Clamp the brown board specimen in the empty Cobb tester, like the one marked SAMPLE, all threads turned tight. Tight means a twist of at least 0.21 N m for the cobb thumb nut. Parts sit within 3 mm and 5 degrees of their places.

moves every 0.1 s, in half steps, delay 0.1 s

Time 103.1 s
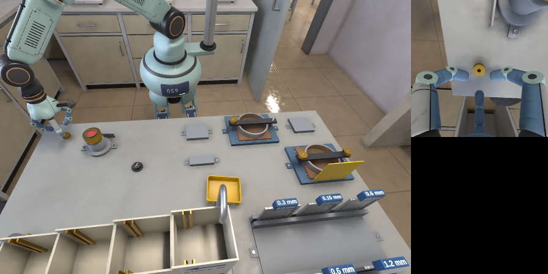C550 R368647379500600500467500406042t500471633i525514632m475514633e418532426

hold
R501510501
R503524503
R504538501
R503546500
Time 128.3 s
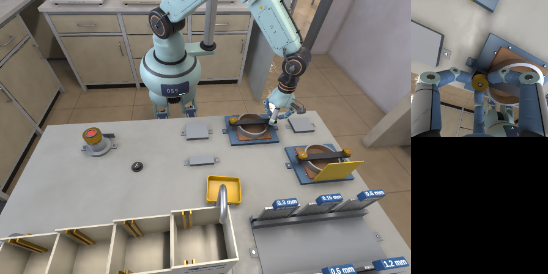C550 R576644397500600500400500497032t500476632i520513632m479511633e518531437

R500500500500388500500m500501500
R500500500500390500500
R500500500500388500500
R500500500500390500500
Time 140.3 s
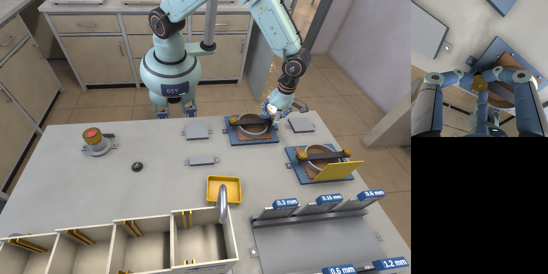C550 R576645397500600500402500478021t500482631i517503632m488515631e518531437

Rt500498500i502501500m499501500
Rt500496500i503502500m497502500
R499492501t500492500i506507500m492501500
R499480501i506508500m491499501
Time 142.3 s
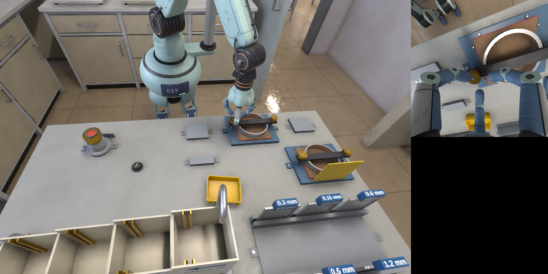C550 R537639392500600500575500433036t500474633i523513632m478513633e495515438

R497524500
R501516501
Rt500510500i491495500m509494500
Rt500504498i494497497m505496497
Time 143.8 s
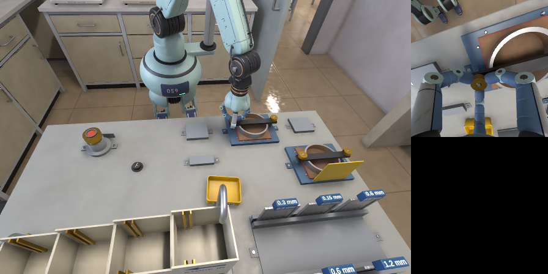C550 R534645392500600500571500430022t500481631i517508631m484510631e496517436

R501500501500606500500
R501500501500606500500
R501500501500606500500i479491485m518487485
R501500501500598500500
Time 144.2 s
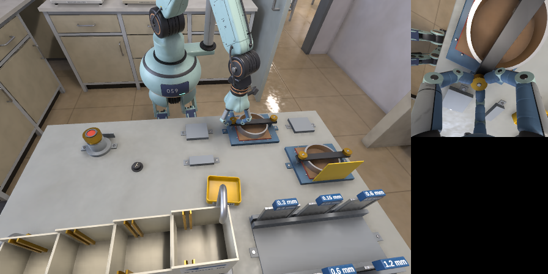C550 R534645392500600500501500400022t500481632i517508631m485511631e496517436

R504500501500588500500
R504500501500580500500i478492484m516485484
R503500500500580500500
R504500498500582500500i477494484m515482484
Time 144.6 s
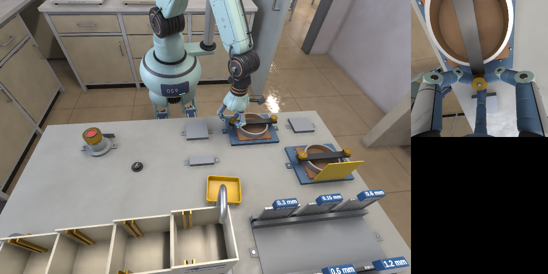C550 R533645392500600500439500421022t500481632i518506631m487513631e496517436

R504500498500580500500
R504500498500582500500i476496484m514480484
R503500500500576500500
R501500501500548500500i476501485m512476484
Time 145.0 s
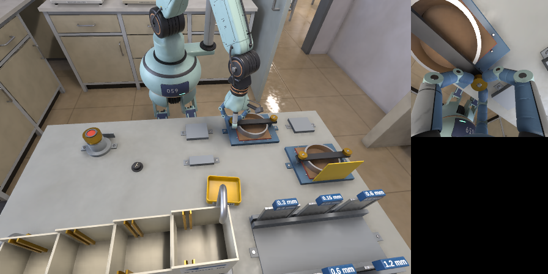C550 R534645392500600500405500470022t500481632i518502631m488516631e496517436

hold
Ri475505485m511473483
Rm510472483
Rt500510493i480503489m509478487
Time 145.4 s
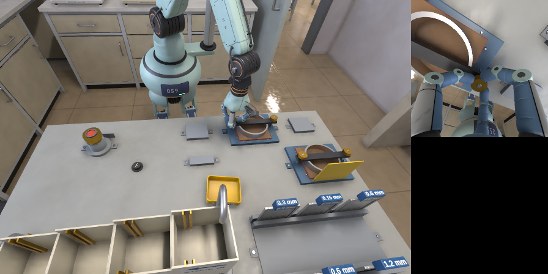C550 R534645392500600500401500490022t500482631i518500631m489517631e496517436

R501498501500500500500t500503498i494500497m504494497
R501498501500498500500t500499500i501500500m499501500
Rt500497500i503502500m497502500
R501498501t500495500i505503500m495502500
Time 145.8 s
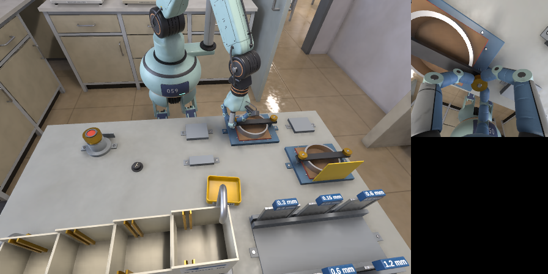C550 R534645392500600500401500489023t500481631i518501631m489518631e496517436

R500488500t500492501i508508501m491501501
R499474501t500494501i504510501m491497501
R497452503498498496500t500497501i501508501m493496501
R495432506495494490500t500496501i502507501m493498501
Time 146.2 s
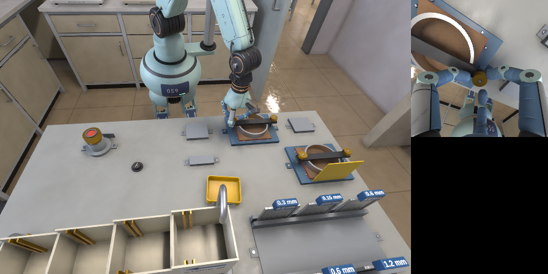C550 R534641392500600500401500488037t500473632i525509632m480517632e495516437

R485412516491486478500t500492504i509508507m489503507
R478406526484478464500t500491506m490504507
R473410529481474458500
R473422529480474460500i502502502
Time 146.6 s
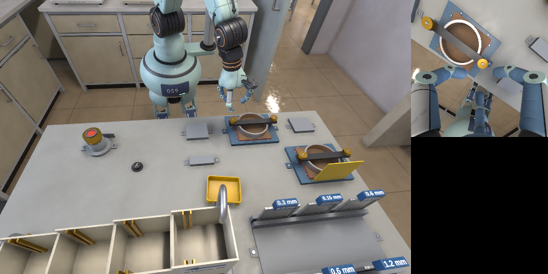C550 R531622396521597492405519475056t500465637i532517638m469519639e483504451

R480440522480480468500
R485454516485484475500
R490468510489488482500
R495482506493494490500
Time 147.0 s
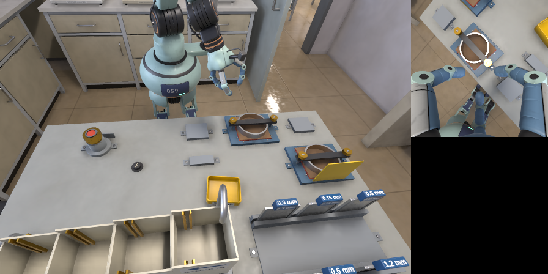C550 R527609401544588485416535459059t500464639i533519639m468519639e470497467

R497492503t500498501
hold
R501500499500498500500t500499501
hold
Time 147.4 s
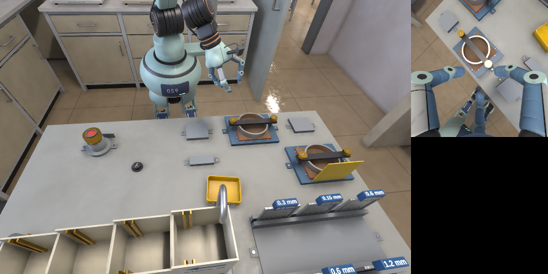C550 R527607401547587483417536457060t500462640i533519639m468519639e468496470

R500500500
hold
hold
hold
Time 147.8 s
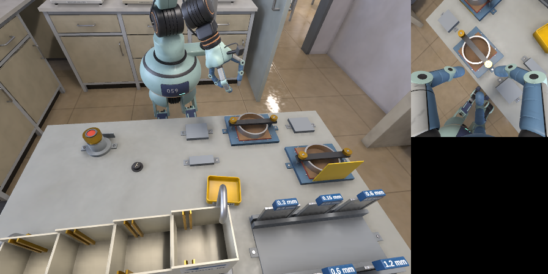C550 R527607401547587483418536456060t500462640i533519639m468519639e468496470

hold
hold
hold
hold
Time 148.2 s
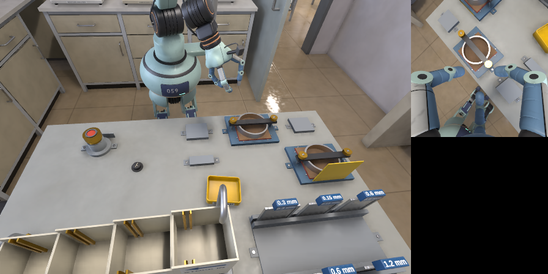C550 R527607401547587484418536456060t500462640i533519639m468519639e468496470

done
